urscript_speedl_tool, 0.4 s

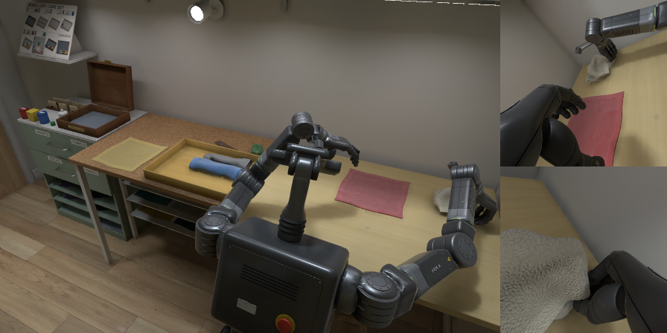R 802 832 953, -2 100 0, 100 2 0, 0, tips 14 37 125, 20 54 127, 4 48 125, -12 47 121, -28 49 109. L 319 650 1018, 26 97 3, -96 26 -12, 75, tips 15 -2 124, 21 -92 125, 4 -92 125, -12 -92 121, -28 -93 108. Base. Camera 1602, 0 54 84, 100 1 0

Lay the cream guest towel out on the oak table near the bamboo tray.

speedl(in_tool([-0.004, -0.003, -0.013, 0.00, 0.00, 0.00]), a=5) # right
rq_move(255) # right
set_thumb([0.000, 0.000, 0.000]) # right
set_index([0.000, 0.000, 0.000]) # right
set_middle([0.000, 0.000, 0.000]) # right
set_ring([0.000, 0.000, 0.000]) # right
set_little([0.000, 0.000, 0.000]) # right
speedl(in_tool([0.000, 0.000, 0.000, 0.00, 0.00, 0.00]), a=5) # left
rq_move(54) # left
set_thumb([0.000, 0.000, 0.000]) # left
set_index([0.000, 0.000, 0.000]) # left
set_middle([0.000, 0.000, 0.000]) # left
set_ring([0.000, 0.000, 0.000]) # left
set_little([0.000, 0.000, 0.000]) # left
set_base([0.000, 0.000, 0.000])
